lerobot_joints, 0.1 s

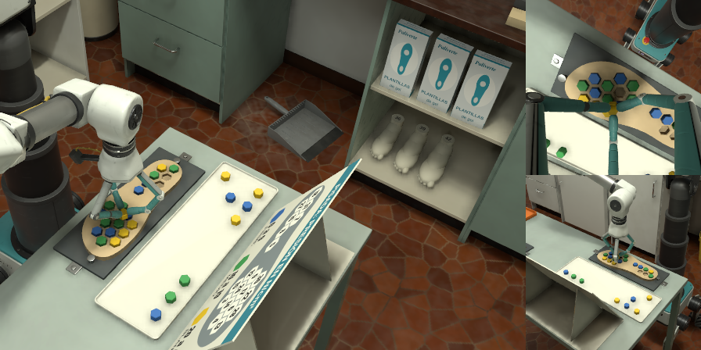R joints 75 37 -121 127 54 -71 11, 369 -97 24, 1 -5 -100, 1 100 -5, 12, tips 0 -12 166, 11 6 167, -11 7 167. Torso joints 478. Camera 979 -755 1143, -29 61 -74, 86 51 9
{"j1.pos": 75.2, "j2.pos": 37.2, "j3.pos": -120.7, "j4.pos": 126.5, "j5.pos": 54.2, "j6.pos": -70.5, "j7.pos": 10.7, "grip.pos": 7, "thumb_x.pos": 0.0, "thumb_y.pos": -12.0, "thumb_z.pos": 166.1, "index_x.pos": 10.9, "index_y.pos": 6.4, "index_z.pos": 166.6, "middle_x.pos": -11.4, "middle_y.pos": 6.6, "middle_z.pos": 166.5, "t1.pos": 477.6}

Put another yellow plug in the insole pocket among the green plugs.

{"j1.pos": 73.9, "j2.pos": 37.4, "j3.pos": -121.6, "j4.pos": 128.7, "j5.pos": 52.3, "j6.pos": -71.5, "j7.pos": 12.5, "grip.pos": 0, "thumb_x.pos": 0.0, "thumb_y.pos": -7.1, "thumb_z.pos": 163.7, "index_x.pos": 3.0, "index_y.pos": 2.2, "index_z.pos": 162.5, "middle_x.pos": -3.4, "middle_y.pos": 2.5, "middle_z.pos": 162.5, "t1.pos": 477.6}
